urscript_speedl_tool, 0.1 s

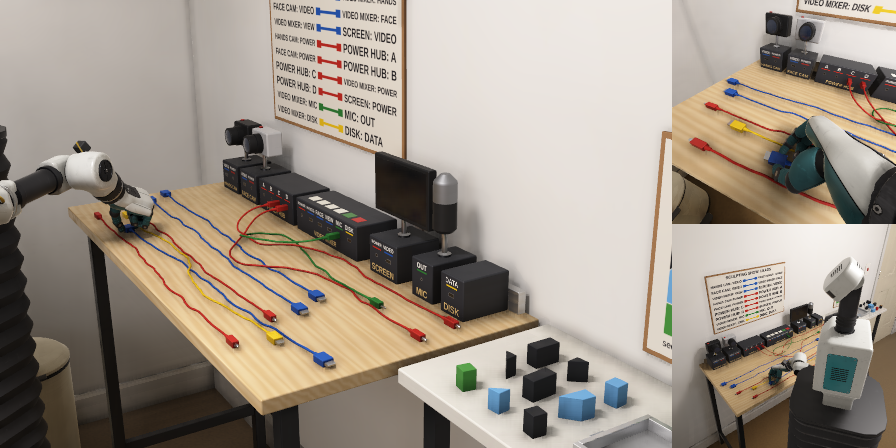R -466 585 1826, -28 87 41, 83 0 56, 6, tips 16 32 123, 16 63 124, 6 43 71, -10 40 63, -21 39 57. Base. Camera 600, -1 31 95, 100 3 0

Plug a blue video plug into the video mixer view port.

speedl(in_tool([0.004, -0.001, -0.007, 0.00, 0.00, 0.00]), a=5)
rq_move(255)
set_thumb([0.000, 0.015, 0.001])
set_index([-0.003, -0.011, 0.001])
set_middle([0.000, -0.003, -0.012])
set_ring([0.000, -0.001, -0.012])
set_little([0.000, 0.000, 0.000])
set_base([0.000, 0.000, 0.00])
